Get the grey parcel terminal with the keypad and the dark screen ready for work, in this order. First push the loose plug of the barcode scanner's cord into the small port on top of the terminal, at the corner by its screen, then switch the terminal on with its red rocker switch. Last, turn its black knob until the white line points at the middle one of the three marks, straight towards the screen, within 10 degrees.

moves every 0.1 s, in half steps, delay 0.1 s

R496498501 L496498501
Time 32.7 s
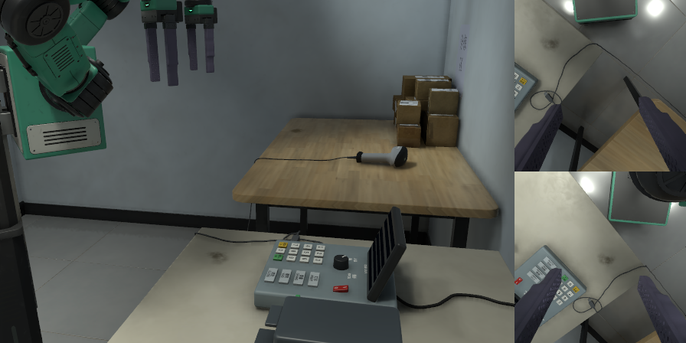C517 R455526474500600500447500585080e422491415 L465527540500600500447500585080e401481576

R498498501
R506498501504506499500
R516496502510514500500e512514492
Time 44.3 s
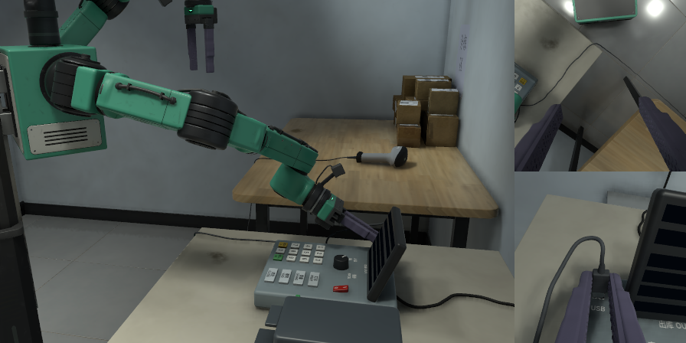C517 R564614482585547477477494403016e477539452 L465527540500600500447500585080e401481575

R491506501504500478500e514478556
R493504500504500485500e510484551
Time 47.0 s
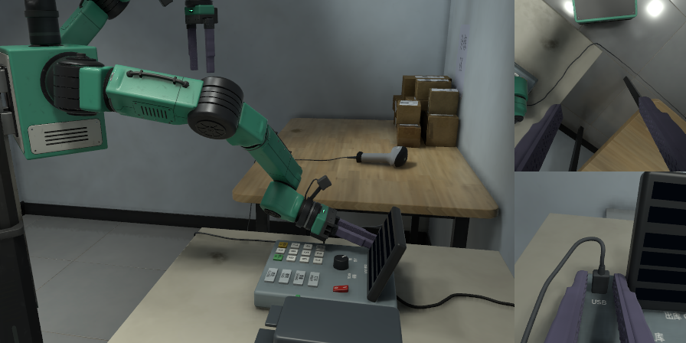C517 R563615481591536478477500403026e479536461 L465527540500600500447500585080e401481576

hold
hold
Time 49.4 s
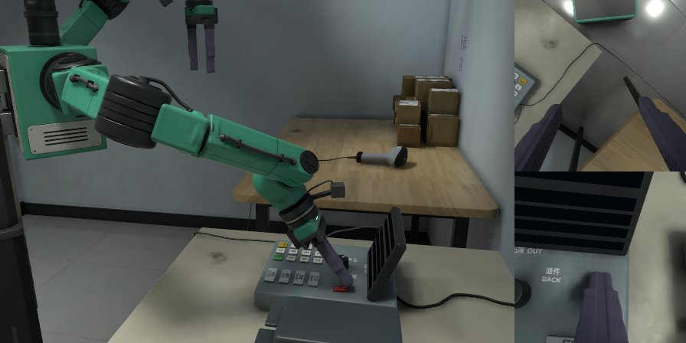C517 R540616442556582487477499403000e454529416 L465527540500600500447500585080e401481576

hold
hold
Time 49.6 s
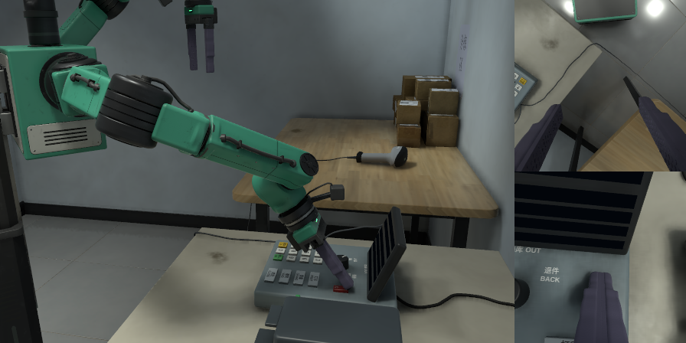C517 R540617442556582487477500403000e455529417 L465527540500600500447500585080e401481576

hold
R497470502501500502520
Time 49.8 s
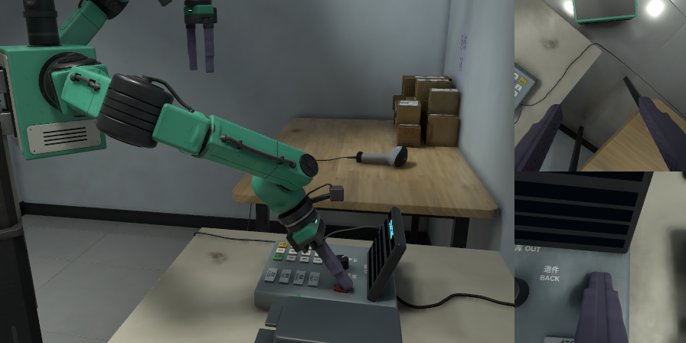C517 R540617442556582487477500403000e455529417 L465527540500600500447500585080e401481576

R496442505501498502530
R496448519501490504500
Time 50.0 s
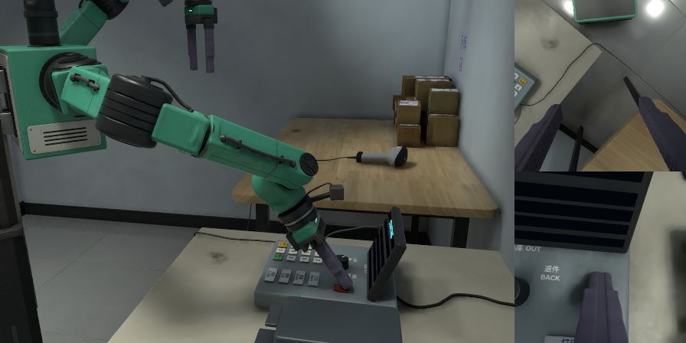C517 R540613443556582487478500403003e452529415 L465527540500600500447500585080e401481576

R493472536500480510518
R494490548500474514500
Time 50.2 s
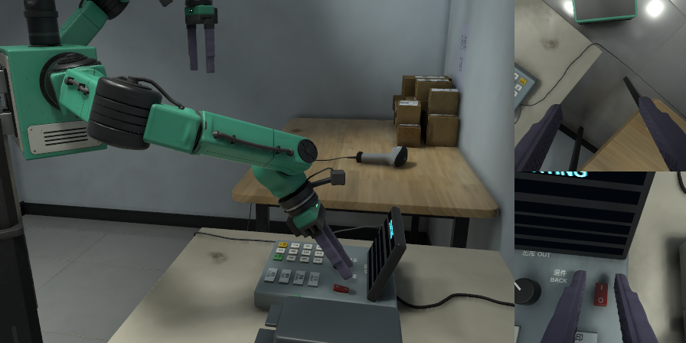C517 R539608445554583490483500402036e452529415 L465527540500600500447500585080e401481576

R493502553500472514507
R492506556500470514500
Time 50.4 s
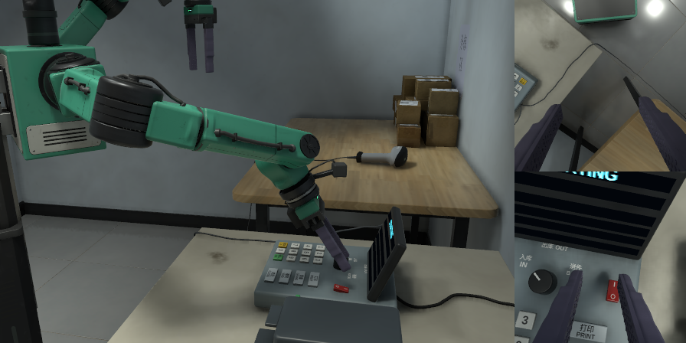C517 R539608451550586495493499400043e454528416 L465527540500600500447500585080e401481576

R491506552501470516506
R492506549501470516500
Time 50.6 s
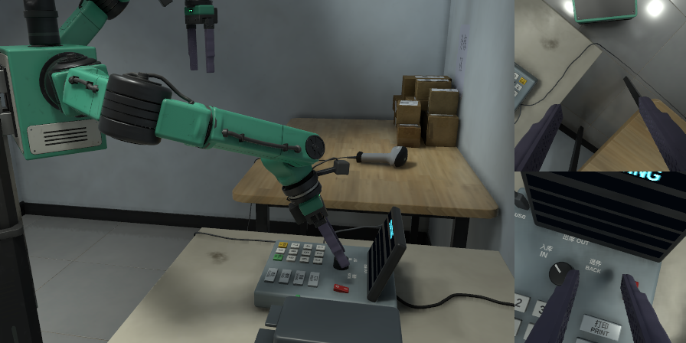C517 R539609455547588499502499400044e456528417 L465527540500600500447500585080e401481576

R493510543500472514500
R499516530500482507500
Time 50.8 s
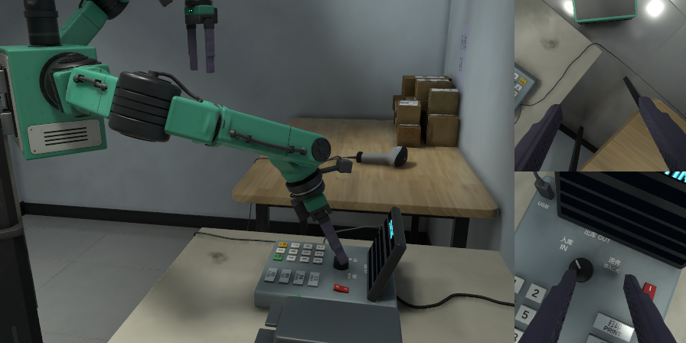C517 R538610461541591505513499401050e459528420 L465527540500600500447500585080e401481576

R505524518499494503500
R508526509
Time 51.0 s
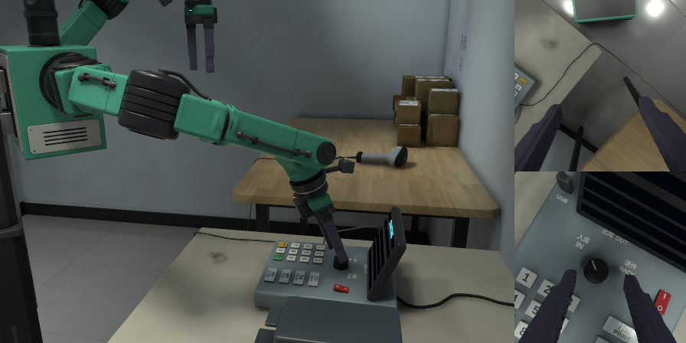C517 R539613465537593508521500402050e462528424 L465527540500600500447500585080e401481576

R508526504
R504516502
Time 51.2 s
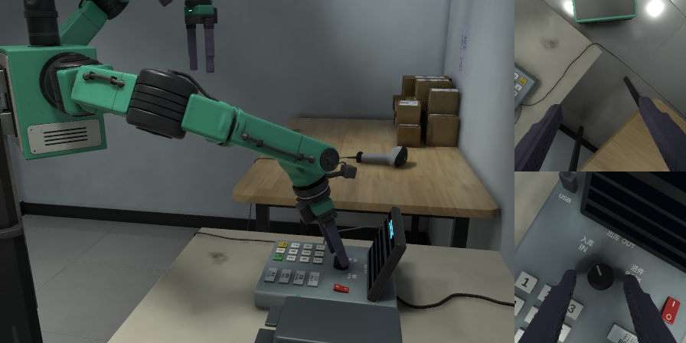C517 R540615465536593507521500402050e463528425 L465527540500600500447500585080e401481576

hold
hold
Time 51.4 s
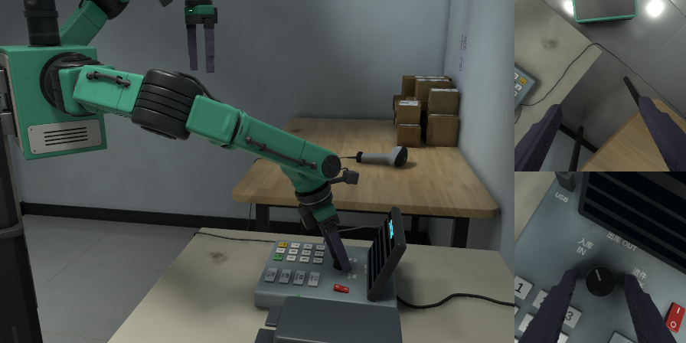C517 R541618465536593507521500402050e465529426 L465527540500600500447500585080e401481576

R496496501502500499477
hold
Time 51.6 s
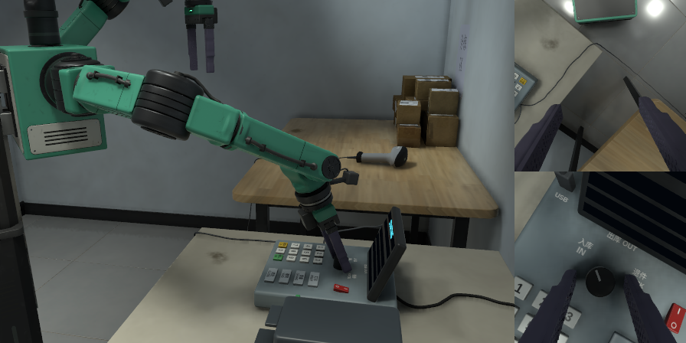C517 R540617465536593508521500402050e464529426 L465527540500600500447500585080e401481576

R498498501
hold
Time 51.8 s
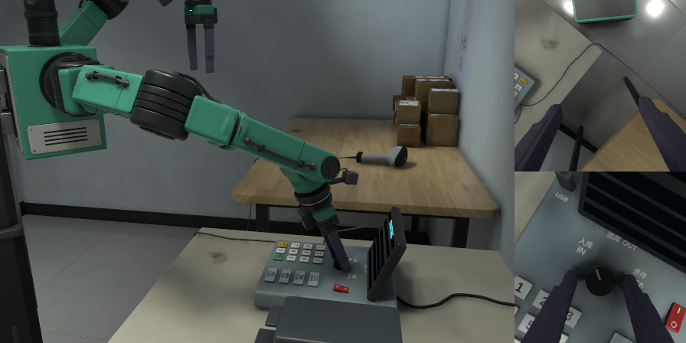C517 R540617465536593508521500402032e464529426 L465527540500600500447500585080e401481576

hold
hold
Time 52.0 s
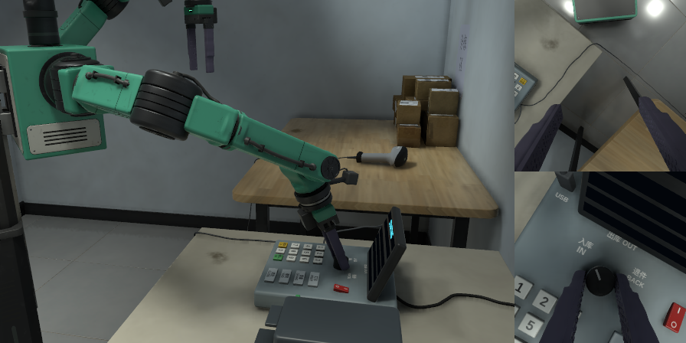C517 R540617465536593508521500402031e464529426 L465527540500600500447500585080e401481576

R498498501500516500494
R498498501500532500500
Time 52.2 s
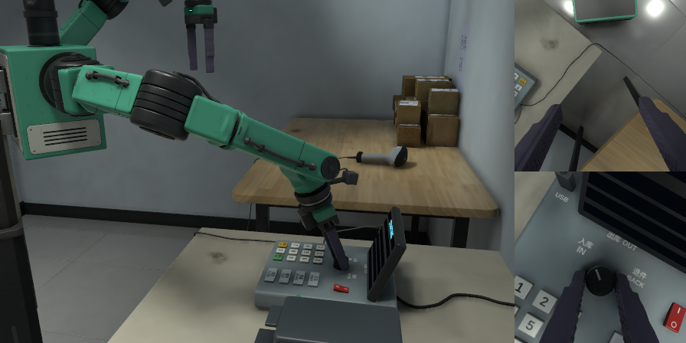C517 R540617465537593506516501401031e465528426 L465527540500600500447500585080e401481576

R498498501499538498500
R498498501499538498500
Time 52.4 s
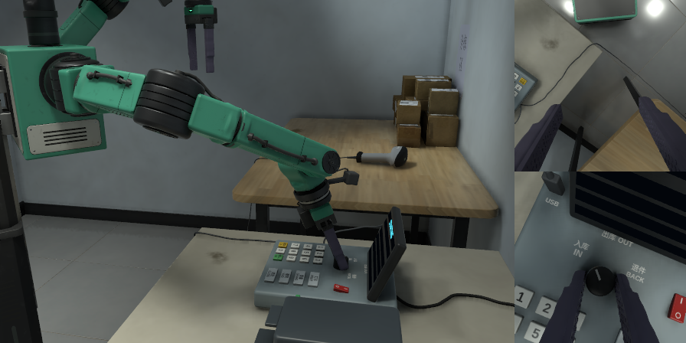C517 R540617465537593502505500400031e465528427 L465527540500600500447500585080e401481576

R498498501500538500500
R498498501500538500500
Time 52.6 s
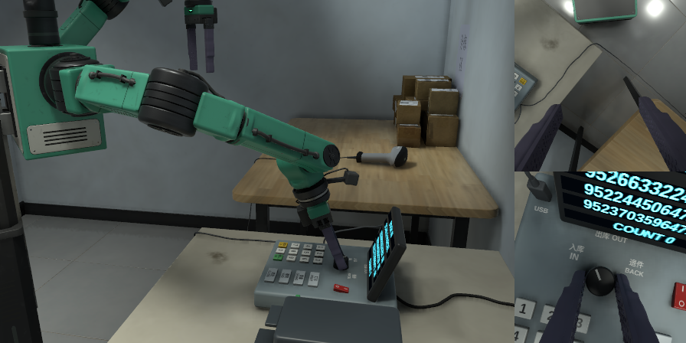C517 R540617465537593497491500400031e467528428 L465527540500600500447500585080e401481576

R497498499500538500500
R497498499500538500500
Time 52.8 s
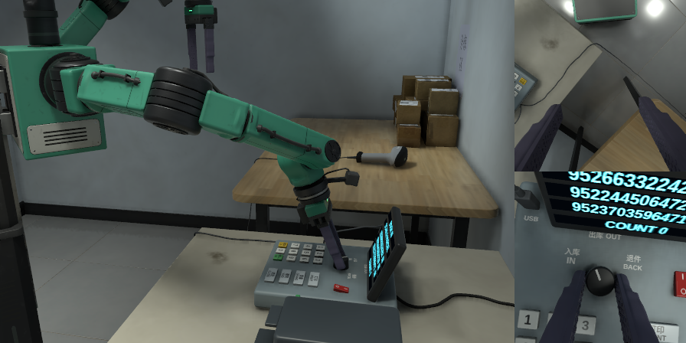C517 R540617465536593490473500404031e469528431 L465527540500600500447500585080e401481575

R497498499500540500500
R497498499500538500500e521492531
